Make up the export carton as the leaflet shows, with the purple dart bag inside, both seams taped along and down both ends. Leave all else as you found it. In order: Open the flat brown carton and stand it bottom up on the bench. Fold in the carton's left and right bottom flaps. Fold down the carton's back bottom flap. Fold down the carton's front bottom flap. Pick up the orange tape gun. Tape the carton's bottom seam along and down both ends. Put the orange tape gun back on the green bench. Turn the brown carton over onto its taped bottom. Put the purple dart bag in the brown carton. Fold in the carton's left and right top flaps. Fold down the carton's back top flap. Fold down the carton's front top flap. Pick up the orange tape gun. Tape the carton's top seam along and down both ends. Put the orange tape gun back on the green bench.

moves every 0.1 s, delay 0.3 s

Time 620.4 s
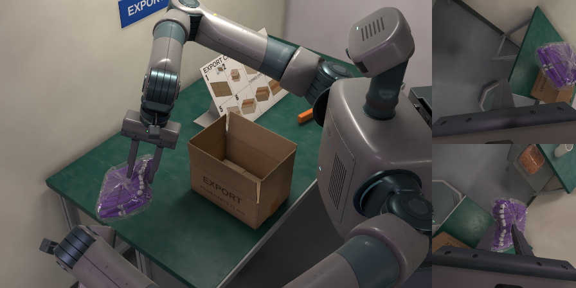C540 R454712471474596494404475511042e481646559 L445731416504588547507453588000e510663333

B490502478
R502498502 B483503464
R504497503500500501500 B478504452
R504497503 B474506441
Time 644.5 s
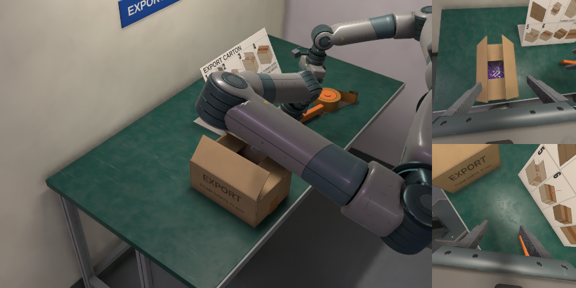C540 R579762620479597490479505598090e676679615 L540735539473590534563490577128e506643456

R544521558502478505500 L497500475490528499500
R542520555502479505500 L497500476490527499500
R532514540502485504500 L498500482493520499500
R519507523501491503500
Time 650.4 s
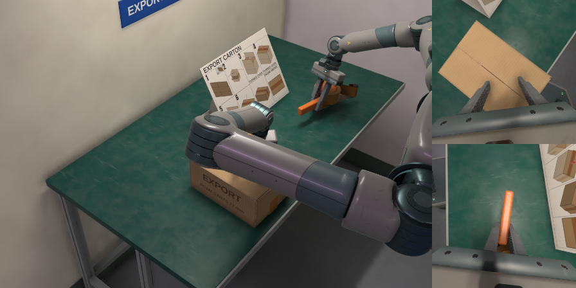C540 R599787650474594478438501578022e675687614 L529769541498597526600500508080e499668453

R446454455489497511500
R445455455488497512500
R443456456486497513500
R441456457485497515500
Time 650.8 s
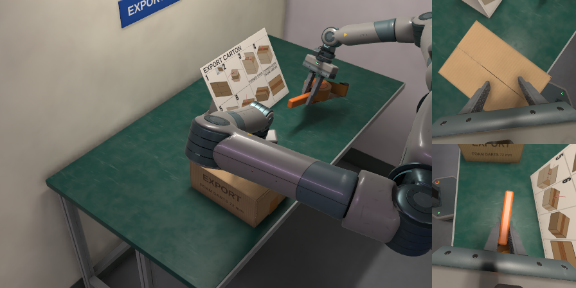C540 R585772638466589469436502577022e675684615 L529769541498597526600500508080e499668453

R439457458484497516500
R438458460484497517500e469508503
R436458462483497517500e465509502
R435459464483498518500e460512502
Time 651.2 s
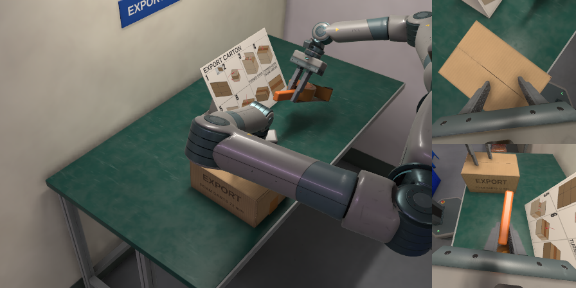C540 R567759624455577455433504574022e670684616 L529769541498597526600500508080e499668453

R434460466482498518500
R432459468481499519500
R433460471480499520500
R435459475480499521500
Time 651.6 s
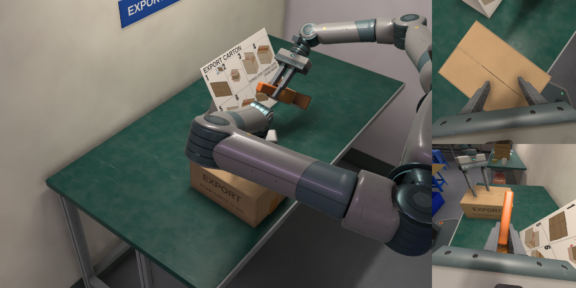C540 R547747613444557440430505571022e661686617 L529769541498597526600500508080e499668453

R438457481479499523500
R441457484478499524500
R443462485478500523500
R444471482479500521500
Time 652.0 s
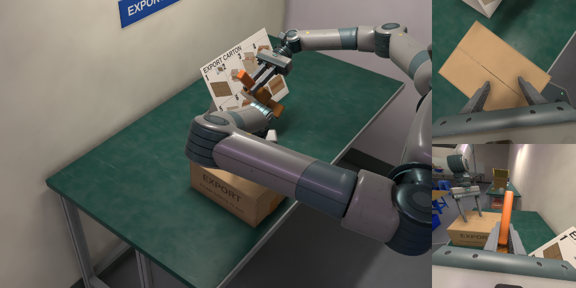C540 R526735605436530430427504568022e646694616 L529769541498597526600500508080e499668453

R444485474482500518500
R444499466485500515500e433535465
R443510459488500512500e433533458
R445515457490501510500e431530455
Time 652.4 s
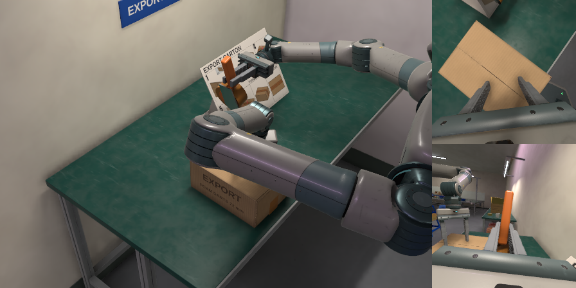C540 R508724600433497426426502567022e629705610 L529769541498597526600500508080e499668453

R451515460492501508500e435524454
R460513466494501507500
R466511471495500505500
R472509475496500504500
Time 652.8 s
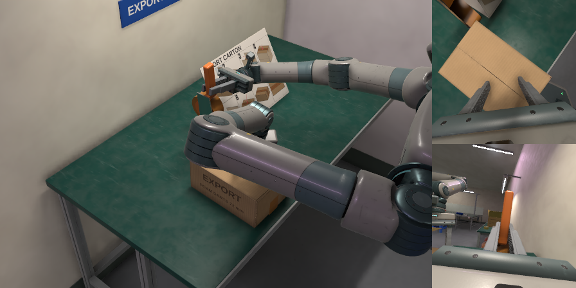C540 R491727589435478427425501566022e608716599 L529769541498597526600500508080e499668453

R481506481497500503500
R490502487
hold
hold
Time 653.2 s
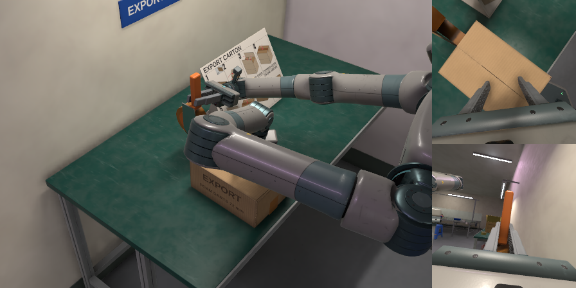C540 R480731581436470429425500566022e591720586 L529769541498597526600500508080e499668453

hold
hold
hold
R503497496
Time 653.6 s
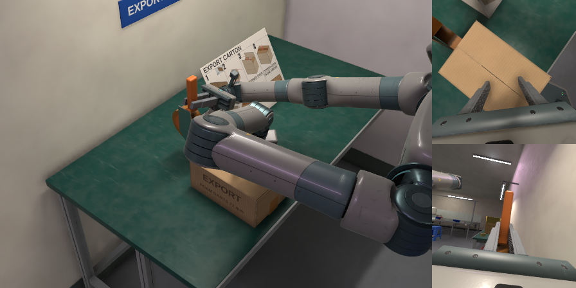C540 R478732579437469429425500567022e585720580 L529769541498597526600500508080e499668453

R507499493
R513501488
R517502485
R518500484
R516498486
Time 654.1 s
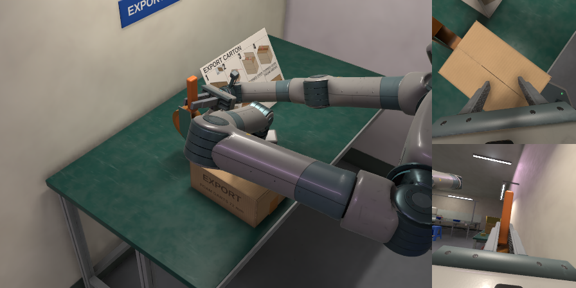C540 R478732578437469429425500567022e586721581 L529769541498597526600500508080e499668453

R511495489
R507493492
R503487495
R502479496
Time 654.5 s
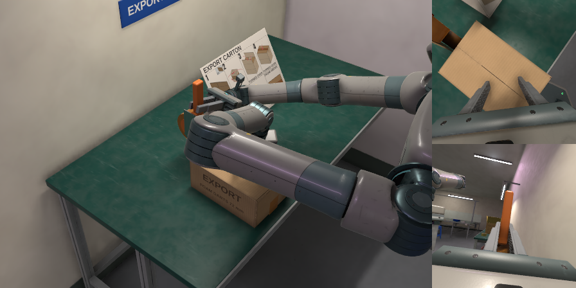C540 R483733575437469429426498567022e599725589 L529769541498597526600500508080e499668453

R502473497
R501470497
R501468497
R501468497
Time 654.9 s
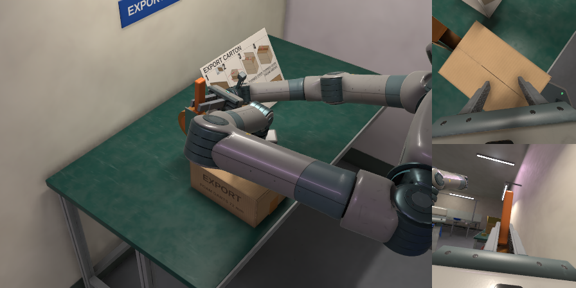C540 R484729574437469428426496567022e602724591 L529769541498597526600500508080e499668453

R503473496498500498500
R506479494500499500500
R509485491501500502500
R512489489503500504500e510497507
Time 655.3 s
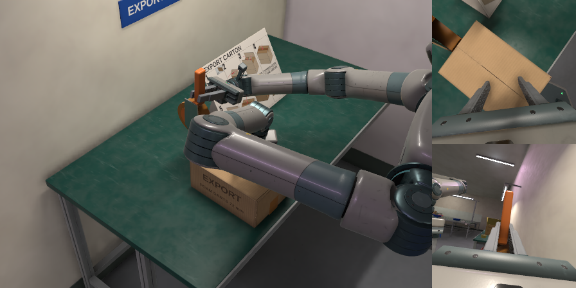C540 R484720574437469428426496567022e605721595 L529769541498597526600500508080e499668453

R515492486506500507500
R518494484507500508500
R520496482508500509500
R522498480508499509500
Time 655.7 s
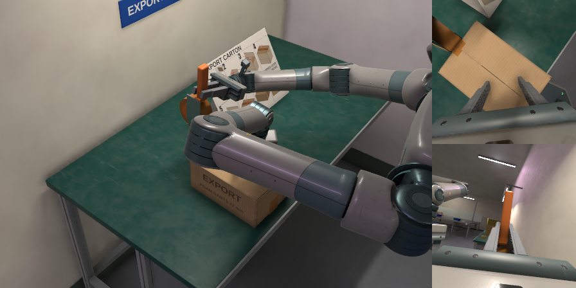C540 R487716571438469428426493567022e609720598 L529769541498597526600500508080e499668453

R522499480508499509500
R522501479507499508500
R523501479507500508500
R523501479507500508500
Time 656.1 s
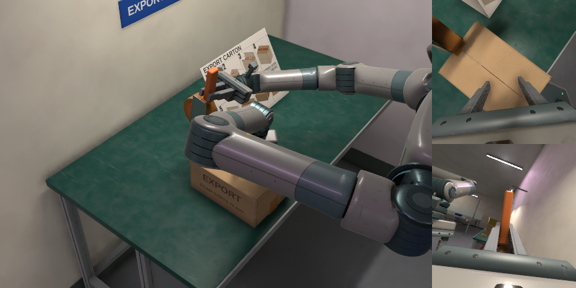C540 R493715566441470425427481566022e615720600 L529769541498597526600500508080e499668453

R523502479507500508500e517504504
R522501480507500508500e515502504
R517501484
hold
